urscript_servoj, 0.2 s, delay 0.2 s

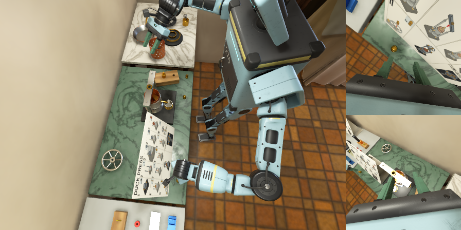R joints 93 38 -61 115 -111 81 37, 498 -88 1203, 54 40 -74, 59 -81 -1, 50. L joints 61 76 -70 96 -105 69 41, 402 497 879, 7 3 -100, 33 -94 0, 54. Torso joints 506. Base. Camera 427 523 1801, -3 -37 -93, -100 8 0
servoj([1.6202, 0.6598, -1.0621, 2.0039, -1.9329, 1.4106, 0.6462]) # right
rq_move(139) # right
servoj([1.0564, 1.3229, -1.2273, 1.6835, -1.8283, 1.2004, 0.7205]) # left
rq_move(130) # left
set_torso([0.506])
set_base([0.000, 0.000, 0.0000])

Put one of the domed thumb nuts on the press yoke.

servoj([1.0119, 1.2481, -1.2381, 1.4432, -1.7535, 1.1761, 0.6309]) # left
set_base([0.000, 0.000, 0.0002])
